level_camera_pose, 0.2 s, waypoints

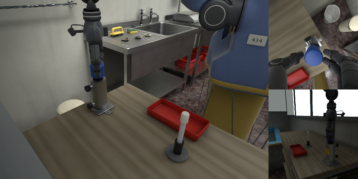R -139 279 634, 1 100 0, -17 0 99, 61, tips 0 -42 176, 15 42 178, -15 41 178. Base. Camera 474, 1 51 86, 100 -2 0
R465570409501600500483500599061t500500500i500500500m500500500 B500500500

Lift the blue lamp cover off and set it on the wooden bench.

R465570409501600499525500597061m500501500
